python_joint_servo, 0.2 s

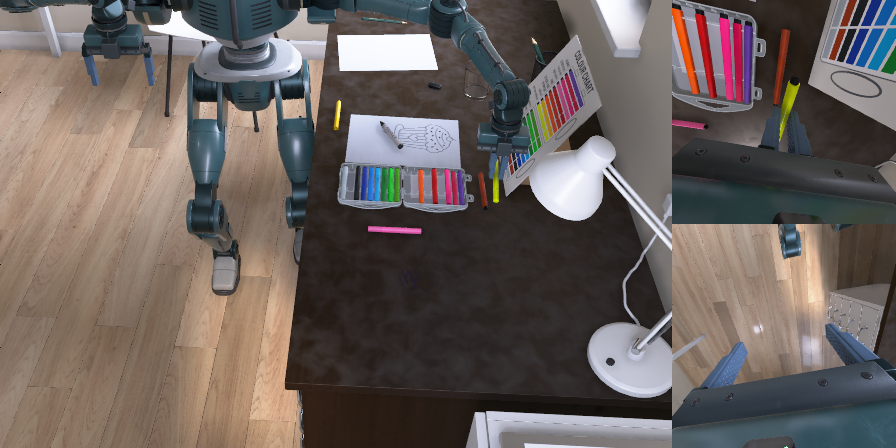R joints 114 52 -88 108 -69 105 -120, 400 -221 1064, -1 -1 -100, 0 100 -1, 110. L joints 83 70 -90 53 94 -80 -25, 466 617 846, 6 -1 -100, 14 99 0, 11. Torso joints 328. Base. Camera 1756 209 1937, -72 2 -70, 2 100 1
right.servo_j([1.986, 0.900, -1.531, 1.889, -1.199, 1.839, -2.098])
right.gripper.move(0.110)
left.servo_j([1.451, 1.220, -1.577, 0.929, 1.633, -1.396, -0.431])
left.gripper.move(0.011)
torso.move(0.328)
base.move(0.000, 0.000, 0.000)

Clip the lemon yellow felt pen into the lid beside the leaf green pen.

right.servo_j([1.985, 0.897, -1.532, 1.886, -1.200, 1.840, -2.098])
left.servo_j([1.450, 1.217, -1.577, 0.924, 1.635, -1.395, -0.434])
left.gripper.move(0.007)
base.move(-0.050, 0.011, -0.035)
